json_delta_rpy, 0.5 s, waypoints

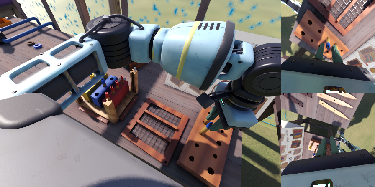R 440 -365 302, 0 0 -100, -86 -51 0, 14. L 439 -77 133, 0 0 -100, 92 40 0, 26. Base. Head 29 52. Camera 188 36 484, 55 30 -78, 48 -88 0

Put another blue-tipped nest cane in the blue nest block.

{"right": {"position": {"x": 0.0, "y": 0.0, "z": -0.2}}, "left": {"position": {"x": -0.1, "y": -0.5, "z": -32.7}}, "base": {"forward": 0.1, "left": 0.0, "turn_left": 0.0}}
